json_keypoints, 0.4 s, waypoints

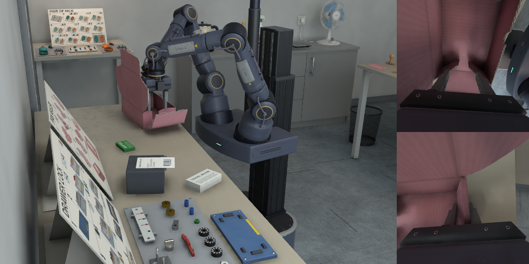R 471 -186 38, 50 -7 -86, -1 -100 7, 25. L 454 11 84, 1 0 -100, -100 -1 -1, 63. Base. Camera 1229 1648 659, -48 -80 -35, -86 51 1
{"right": {"points": [410.8, -177.3, 140.9, 471.6, -163.5, 36.0, 470.9, -208.0, 39.3]}, "left": {"points": [452.2, 11.3, 204.3, 412.2, 11.2, 83.7, 495.3, 11.7, 84.8]}, "base": [0.0, 0.0, 0.000]}

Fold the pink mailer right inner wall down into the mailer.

{"right": {"points": [411.1, -177.9, 142.1, 472.2, -172.9, 37.8, 471.7, -204.6, 40.8]}, "left": {"points": [453.1, 10.7, 196.8, 411.7, 10.7, 76.6, 495.4, 11.3, 76.9]}}
